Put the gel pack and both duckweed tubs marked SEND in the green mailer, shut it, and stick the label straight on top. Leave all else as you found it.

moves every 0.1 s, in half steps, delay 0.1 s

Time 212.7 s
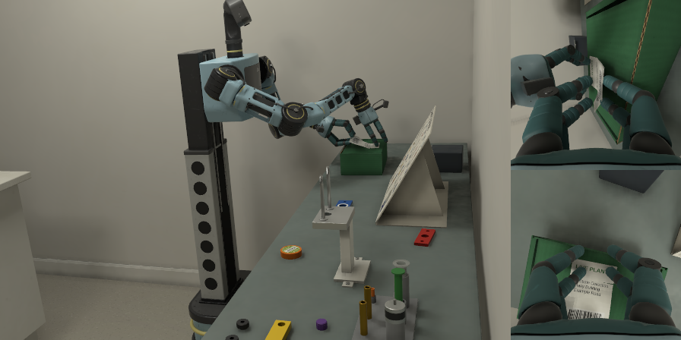C515 R609627779541591498495500400030t519477631i519523631m481522631r481477631e525593738 L583624786586543473459590513013t518517630i519488629m481488628r481515630e520625872

L474500508r500497498
Rm500505502 L474500508t501498498
Lr500497498
Rm500507502r500500501 Lt500499499
Rm500508502 L491498504
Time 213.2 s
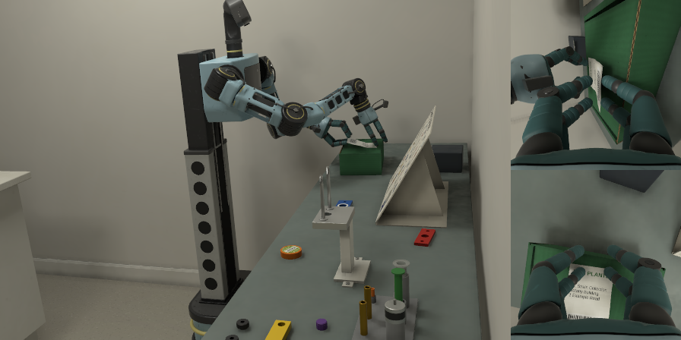C515 R609627780541591498495501400030t519477631i519523631m481520631r481476631e525593738 L580624787586543473459590513011t519515629i519488629m481488628r481515630e518625873

Rr500500501 Lt499500501r500495497
Rm500509502 Lt500502501i500497501m500497501r500501500
Rm500509502 Lt500503502i500495502m500495502r500505503
Rm500509502 Li500494502m500495502r500506503
Lt500502501m500496502r500505503
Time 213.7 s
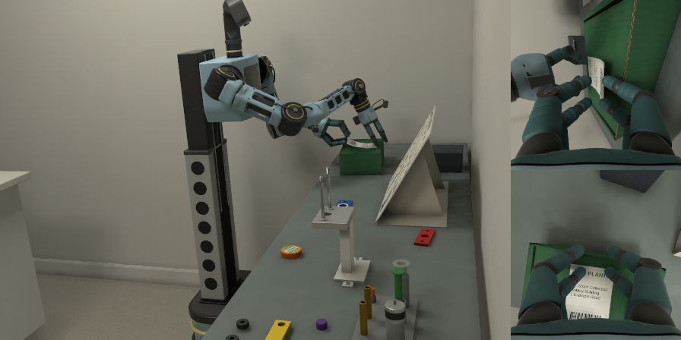C515 R609627780541591498495501400030t519477631i519523631m481521631r481477631e525593738 L579624788586544473458590513016t518517630i519485630m481485630r481515629e518625873

Rm500510503
L502502499r500503501
Rm500511503
hold
Rm500512503
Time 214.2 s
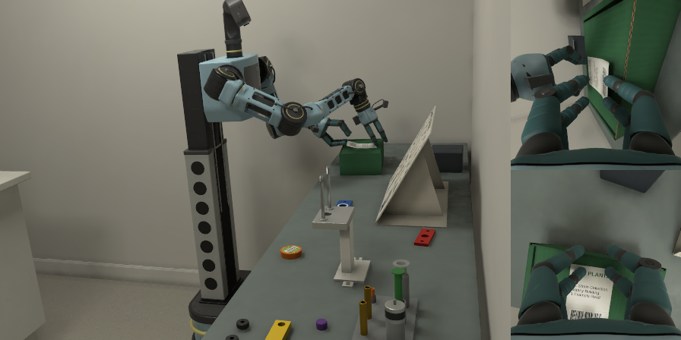C515 R609627780541591498495501400030t519477631i519523631m481521631r481477631e525593738 L578624788586544473458590513020t518518631i519482631m481482631r481519631e518625873

Lr500501500
hold
Rm500513503
R490506499500498500500 L487500502
R472492509500492500500m500514503 L464498507
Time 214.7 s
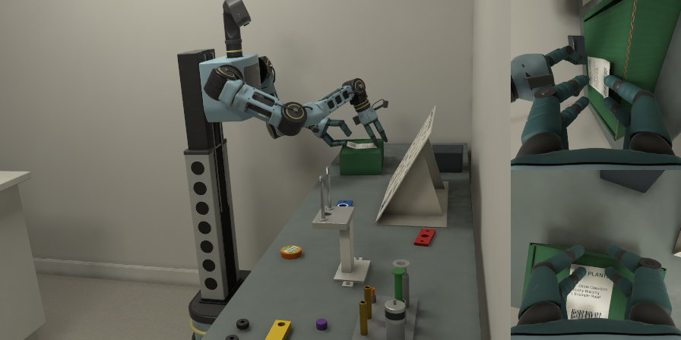C515 R609627780541591498495500400030t519477631i519523631m481521631r481477631e525593738 L579624788586544473458590513020t518518631i519482631m481482631r481520631e517625873

R454490514500490500500 L439502514t500505500i500495500m500495500r500504500e477502523
R440498518 L423506522
R443506516m500504500r500500499 L413520528t500510500i500489500m500489500r500510500
R462510511m500493498 L411532535t500508500r500508500
R473506506m500490498 L424534531
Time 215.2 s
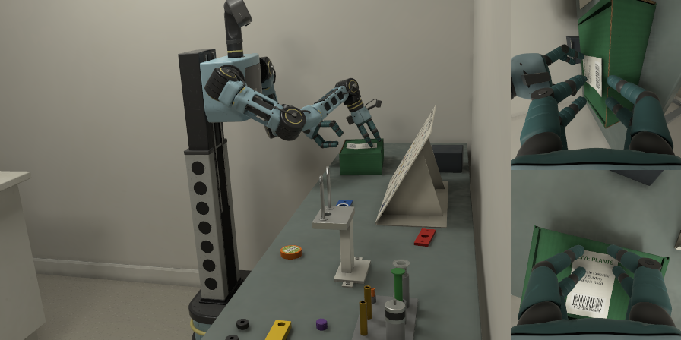C515 R601627783541591500499500400030t519477631i519523631m481534633r481476631e522597735 L567626791586544473458590513036t518526631i519474631m481474631r481526631e511625879

R473494506m500489498 L451524520
R465492509m500490498 L475514509
R459498510m500492498
R462506508m500498499
R473512506m500501500
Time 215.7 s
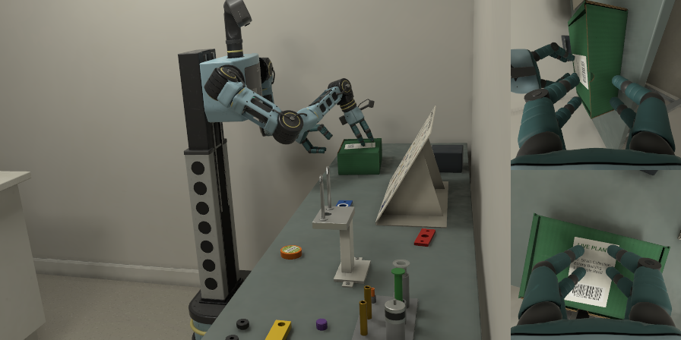C515 R595627784541591500499500400030t519477631i519523631m481522630r481476631e520600734 L559630795586544473458590513044t518530631i519470631m481470631r481530631e507624883

R479506504
R474492505
R465490509m500501501e493502490
R459496510
R461506509
